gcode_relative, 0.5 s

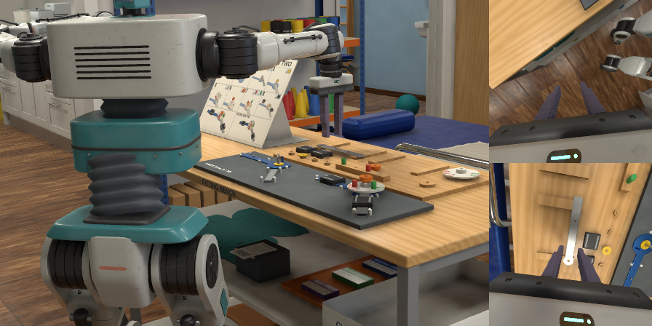R 620 -382 72, 0 0 -100, -72 70 0, 36. L 455 237 162, 0 0 -100, -93 -36 0, 50. Base. Camera -1529 -617 522, 94 22 -24, 22 -98 -4

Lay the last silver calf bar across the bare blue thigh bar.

T1 G91 G1 X-0.4 Y0.2 Z-15.0
